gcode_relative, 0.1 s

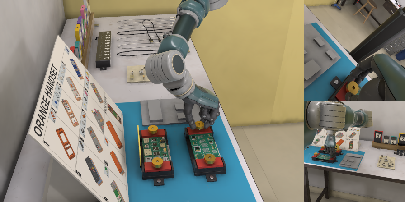R 446 -19 46, 0 1 -100, -97 -26 -1, 17, tips 14 29 124, 24 60 125, 6 63 125, -10 43 56, -22 41 51. Base. Camera 631 740 616, -7 -84 -54, -100 9 -2

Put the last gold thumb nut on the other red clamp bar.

G91 G1 X-0.5 Y0.3 Z-0.4 A0.0 B0.0 C-12.0 S2.6
M100 (thumb) 0.2 2.3 -0.5
M100 (index) -0.5 -1.1 -0.6
M100 (middle) 0.5 -1.1 -0.5
